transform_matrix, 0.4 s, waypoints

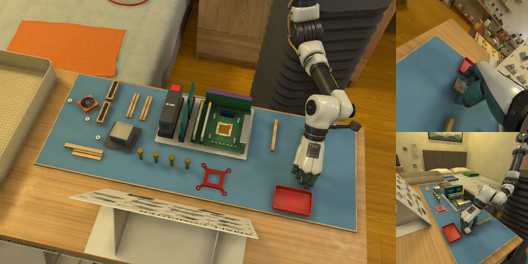R 583 -223 29, 3 -1 -100, 94 -34 3, 29, tips 15 16 124, 15 77 125, 6 44 74, -10 40 66, -21 39 60. Base. Camera 1094 -679 1113, -54 12 -83, 15 99 5
matrix: 0.335 0.942 0.025 0.583 0.942 -0.335 -0.007 -0.223 0.002 0.026 -1.000 0.029; gripper: 0.029; thumb: 0.015 0.016 0.124; index: 0.015 0.077 0.125; middle: 0.006 0.044 0.074; ring: -0.010 0.040 0.066; little: -0.021 0.039 0.060
base: 0.000 0.000 0.000

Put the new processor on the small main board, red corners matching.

matrix: 0.336 0.942 0.027 0.583 0.942 -0.335 -0.007 -0.223 0.002 0.027 -1.000 0.027; gripper: 0.024; thumb: 0.015 0.022 0.124; index: 0.015 0.073 0.125; middle: 0.006 0.043 0.074
